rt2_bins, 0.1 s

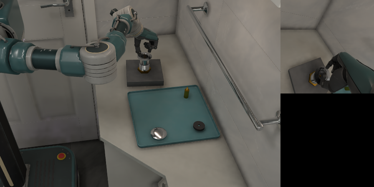R 572 70 124, 0 -1 -100, 88 48 0, 20, tips 15 23 124, 16 72 125, 6 43 73, -10 40 65, -21 39 59. Base. Camera 378 -1001 879, 12 73 -67, 99 -15 1

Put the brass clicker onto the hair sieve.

0 136 118 129 128 128 125 211 128 131 128 128 125 128 128 128 128 128 128 128 128 128 128 128 128 128
